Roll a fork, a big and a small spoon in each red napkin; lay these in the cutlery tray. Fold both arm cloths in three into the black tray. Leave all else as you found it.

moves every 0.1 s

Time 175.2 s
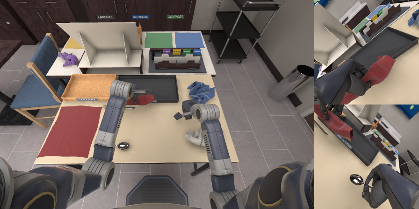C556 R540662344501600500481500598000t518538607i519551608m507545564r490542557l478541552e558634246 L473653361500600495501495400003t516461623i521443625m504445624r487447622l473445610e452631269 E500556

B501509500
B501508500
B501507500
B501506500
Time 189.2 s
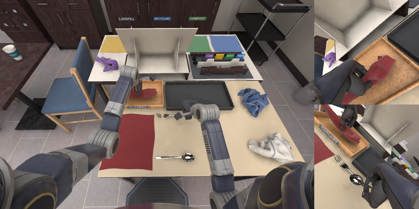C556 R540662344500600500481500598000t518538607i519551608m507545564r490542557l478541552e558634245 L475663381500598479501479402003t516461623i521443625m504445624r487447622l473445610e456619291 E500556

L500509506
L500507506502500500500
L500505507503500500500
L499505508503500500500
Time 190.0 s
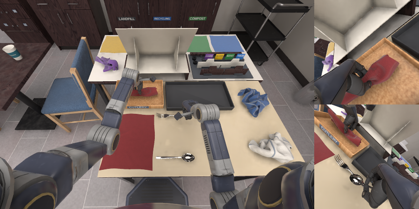C556 R540662344500600500481500598000t518538607i519551608m507545564r490542557l478541552e558634245 L475669389500599487501487401003t516461623i521443625m504445624r487447622l473445610e456617293 E500556

L500503508504500500500
L500503508504500500500
L500502508504500500500
L499501508504500500500
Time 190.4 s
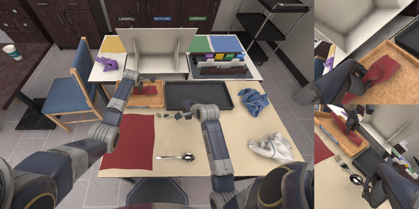C556 R540662344500600500481500598000t518538607i519551608m507545564r490542557l478541552e558634245 L475670394500600493501493400003t516461623i521443625m504445624r487447622l473445610e456616295 E500556

L499501507504500500500
L499501506504500500500
L500500506504500500500
L500501506504499500500
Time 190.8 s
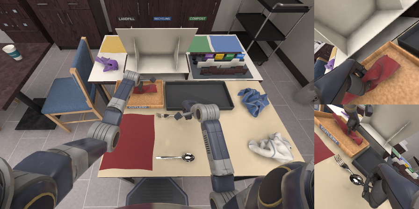C556 R540662344500600500481500598000t518538607i519551608m507545564r490542557l478541552e558634245 L475671397500600498501498400003t516461623i521443625m504445624r487447622l473445610e456616295 E500556

L500500504
L500500502502500500500t500489496
Lt500493498i499506498m501501499
hold
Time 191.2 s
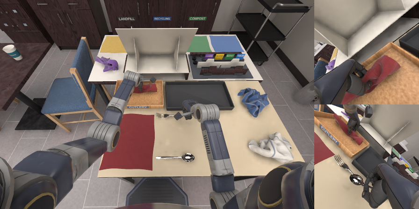C556 R540662344500600500481500598000t518538607i519551608m507545564r490542557l478541552e558634246 L475671398500600500501500400003t516462623i521443625m504444624r487447622l473445610e456616296 E500556

Lt499497499i500504499m500501500
Lt500495499i500505499
Lt500494498
Lt500492497i499506498l500501499
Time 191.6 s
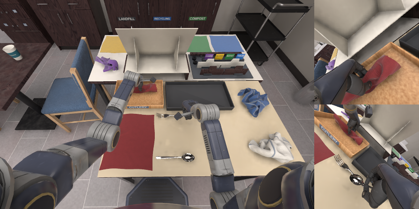C556 R540662344500600500481500598000t518538607i519551608m507545564r490542557l478541552e558634246 L475671398500600500502500400004t516462623i521443625m504445625r487447622l473445610e456616296 E500556

Lt500490497i499507498m500502499l500502499
Lt500490497
Lt500488496i500508497m500503499
Lt501487496i500509497
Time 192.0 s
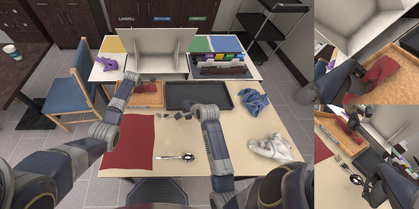C556 R540662344500600500481500598000t518538607i519551608m507545564r490542557l478541552e558634246 L475671398500600500502500400003t516462623i521443625m504445624r487448622l472446609e456616296 E500556

Lt501486495m501503499
L500502499t501485495i499510497m501503499r500502499
L500503499t500487496i499508497m500502499r500500499l500499500
Lt500496498i500502498m500498499r500495500l500495500
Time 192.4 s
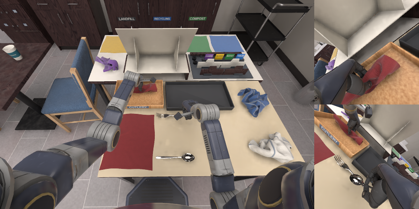C556 R540662344500600500481500598000t518538607i519551608m507545564r490542557l478541552e558634246 L475672399500600501502501400003t516462624i521442626m504444625r487447622l472445609e456616296 E500556

Lt499506500i500495499m500493500r500492499l500492500
Lt499510501i500494500m500491501r500492499l500491500
L500500498t499510501i500494500r500492500l500492500
Lt499508501l500494500
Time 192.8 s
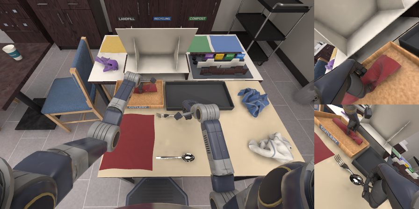C556 R540662344500600500481500598000t518538607i519551608m507545564r490542557l478541552e558634245 L475672398500600500502500400020t515471624i521436625m504435626r487437621l472435609e456616295 E500556

Lt500505501i500499500m500499500l500497500
Lt500501500
Lt500506500i500492500m500492500r500491500l500491500
L499498498t500509500i500489500m500489500r500489500l500489500
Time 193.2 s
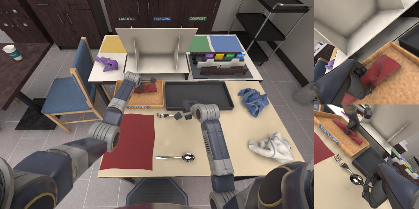C556 R540662344500600500481500598000t518538607i519551608m507545564r490542557l478541552e558634245 L475672398500600500502500400031t515476624i521431625m504431626r487430622l472428609e456616295 E500556

L499498497r500490500l500491500
hold
hold
hold
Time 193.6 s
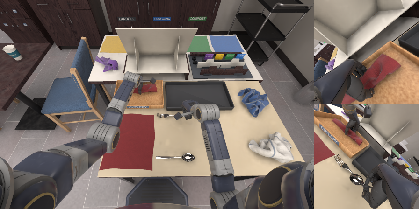C556 R540662344500600500481500598000t518538607i519551608m507545564r490542557l478541552e558634246 L475672398500600500502500400043t515483625i521424625m504424626r487423622l472422609e456616295 E500556

hold
hold
L500497499
L500495499i500499500m500499500l500499500
L500491499
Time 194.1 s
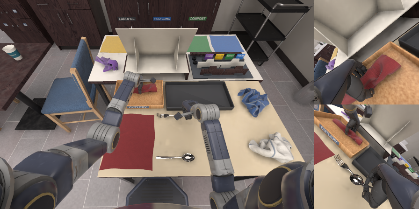C556 R540662344500600500481500598000t518538607i519551608m507545564r490542557l478541552e558634245 L475671398500600501502501400044t515483625i521424625m504424626r487423622l472421609e456616295 E500556

L500488499t500501500r500499500
L500486499
L499484498499500500500i500499500m500499500l500499500
L499484498
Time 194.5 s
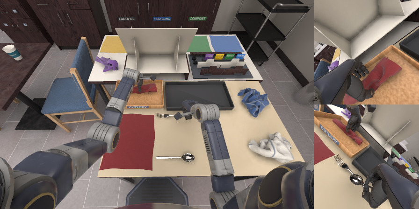C556 R540662344500600500481500598000t518538607i519551608m507545564r490542557l478541552e558634245 L475666397500600500502500400045t515483625i521423625m504423626r487422622l472421609e456616295 E500556

L499484498
L497483494500501499500
L494483488500503499500
L490483482500504500500
